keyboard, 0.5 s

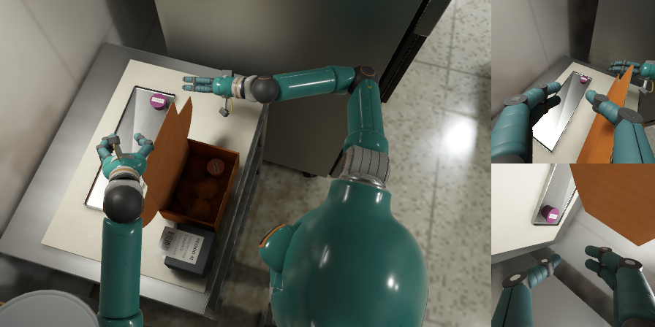R -145 999 673, -88 36 31, -47 -76 -46, 36, tips 0 -27 145, 12 26 146, -12 26 146. L -270 847 415, -22 53 82, 97 4 23, 37, tips 0 27 146, 12 -26 146, -12 -27 146. Base. Camera 1186, 1 92 39, 100 -1 0

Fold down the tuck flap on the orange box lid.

R> a20 s1 k33 e12 l15 L> x1
